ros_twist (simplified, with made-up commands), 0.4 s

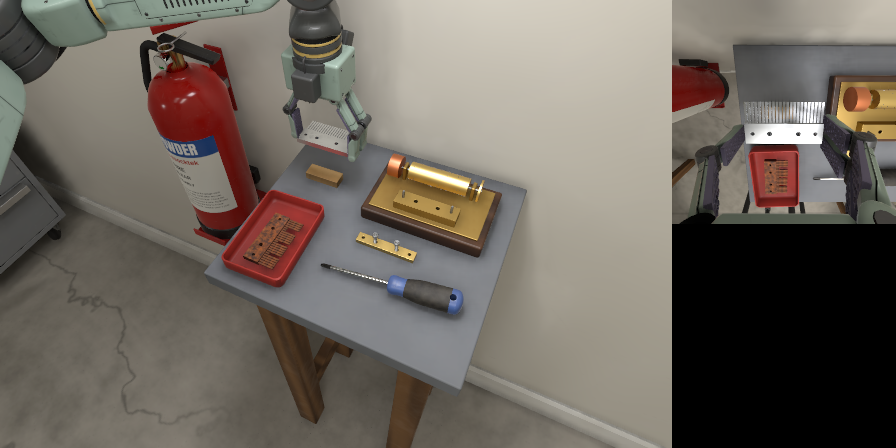R 643 -323 95, 0 -1 -100, -39 -92 1, 92. Base. Camera 116 -397 547, 62 8 -78, 7 -100 -5

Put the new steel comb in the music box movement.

twist: {linear: {x: -0.113, y: -0.199, z: 0.016}, angular: {x: 0.01, y: 0.01, z: 0.00}}
gripper: {position: 0.082}
cmd_vel: {linear: {x: 0.000, y: 0.000}, angular: {z: 0.000}}
